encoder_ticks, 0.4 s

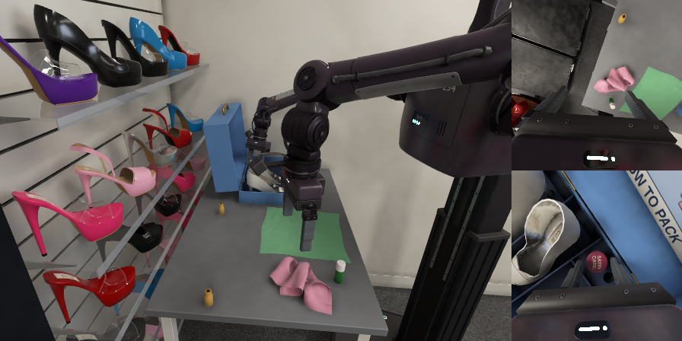R joints 75 65 -111 40 -52 36 31, 468 -626 73, 20 20 -96, 71 -71 0, 51. L joints 118 28 -122 92 -71 24 151, 526 153 275, 0 0 -100, 0 -100 0, 110. Torso joints 812. Base. Camera 706 627 629, -17 -89 -42, -98 18 2
2897,2789,781,2500,1460,2456,2401,51,3388,2366,663,3096,1239,2316,3769,110,812,0,0,2048

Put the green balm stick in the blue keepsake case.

3055,2960,824,2760,1312,2305,2378,51,3388,2367,663,3097,1239,2316,3769,110,812,0,0,2048
